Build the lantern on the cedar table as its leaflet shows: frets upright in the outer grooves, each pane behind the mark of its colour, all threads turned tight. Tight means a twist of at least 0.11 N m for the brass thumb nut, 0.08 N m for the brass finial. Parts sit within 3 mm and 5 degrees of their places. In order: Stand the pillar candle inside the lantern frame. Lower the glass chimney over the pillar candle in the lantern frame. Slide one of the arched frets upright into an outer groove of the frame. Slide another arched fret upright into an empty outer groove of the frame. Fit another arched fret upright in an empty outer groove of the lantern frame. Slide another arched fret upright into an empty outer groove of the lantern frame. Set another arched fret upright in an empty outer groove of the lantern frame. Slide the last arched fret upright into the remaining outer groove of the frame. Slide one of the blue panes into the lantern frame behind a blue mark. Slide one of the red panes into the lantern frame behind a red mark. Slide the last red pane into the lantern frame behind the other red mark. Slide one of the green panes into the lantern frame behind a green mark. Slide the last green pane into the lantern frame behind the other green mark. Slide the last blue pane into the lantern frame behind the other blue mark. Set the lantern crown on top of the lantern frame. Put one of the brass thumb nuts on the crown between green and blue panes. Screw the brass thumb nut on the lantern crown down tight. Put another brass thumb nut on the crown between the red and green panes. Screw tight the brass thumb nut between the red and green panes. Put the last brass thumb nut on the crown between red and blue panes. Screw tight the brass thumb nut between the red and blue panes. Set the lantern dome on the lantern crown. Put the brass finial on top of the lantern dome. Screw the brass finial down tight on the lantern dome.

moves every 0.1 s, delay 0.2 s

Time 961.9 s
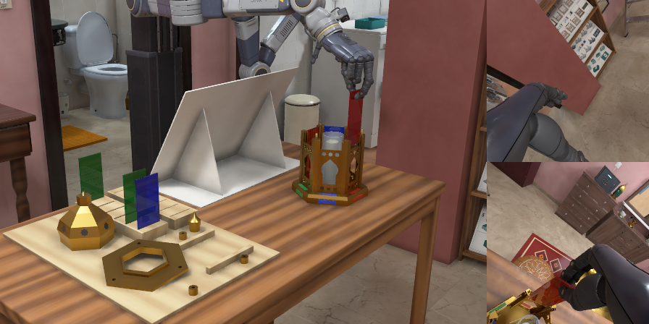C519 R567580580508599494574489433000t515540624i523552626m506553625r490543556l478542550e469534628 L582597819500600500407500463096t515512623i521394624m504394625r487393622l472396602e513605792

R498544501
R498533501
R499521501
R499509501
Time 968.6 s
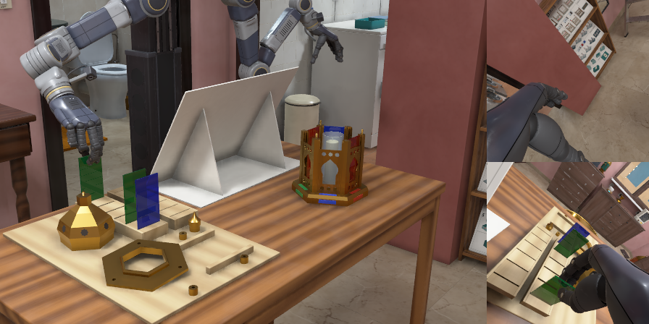C519 R421607556508599493574489434003t515537624i523554625m507555625r490540566l478539560e380562650 L582597819500600500407500463096t515512623i521394624m504394625r487393622l472396602e513604792

Rt500504498i500499499m499499499
Rt501510496i499497498m499497497r500500498l501500498
Rt502516493i498494497m499494495r500500497
Rt502516494i498493497m499493496l501500497
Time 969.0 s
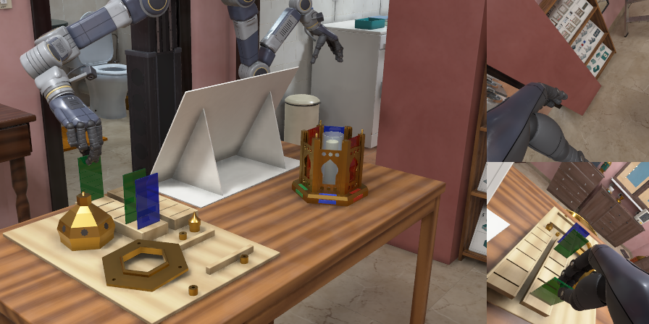C519 R421607556508599493574489434000t515538624i524553625m506553625r490540566l479539559e380562650 L582597819500600500407500463096t515512623i521394624m504394625r487393622l472396602e513604792

R500497501r500500497l501500497
R500490501i498492497r500500497
R500481501l500500498
R499465502r500500497l500500498
